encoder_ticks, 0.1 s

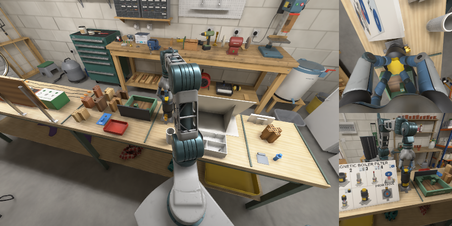R joints 35 -12 17 89 -1 75 -94, 563 -245 188, 0 0 -100, 30 95 0, 38, tips 0 -28 155, 28 0 157, 0 29 157, -28 0 157. Torso joints 588. Base. Camera 9 117 713, 58 -40 -71, -56 -83 0
2443,1909,2237,3057,2040,2898,976,38,0,-28,155,28,0,157,0,29,157,-28,0,157,588,0,0,2048

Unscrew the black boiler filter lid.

2445,1906,2237,3052,2043,2903,956,23,0,-5,145,-9,0,134,0,-7,135,9,0,134,589,0,0,2048
